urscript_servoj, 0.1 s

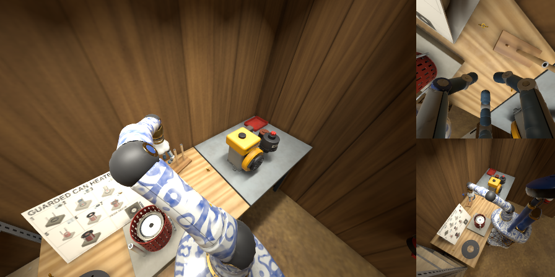R joints -45 43 -55 91 37 67 54, 552 80 247, -1 0 -100, 31 -95 0, 32, tips 0 -24 147, 21 12 147, -21 12 147. Torso joints 590. Base. Camera 13 110 841, 65 -36 -67, -49 -87 0
servoj([-0.7937, 0.7499, -0.9581, 1.5840, 0.6489, 1.1619, 0.9429])
rq_move(198)
set_thumb([0.000, -0.024, 0.147])
set_index([0.021, 0.012, 0.147])
set_middle([-0.021, 0.012, 0.147])
set_torso([0.590])
set_base([0.000, 0.000, 0.0000])

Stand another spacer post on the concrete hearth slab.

servoj([-0.6478, 0.8461, -0.9260, 1.4186, 0.6877, 1.2155, 0.9440])
rq_move(197)
set_base([0.000, 0.000, 0.0001])
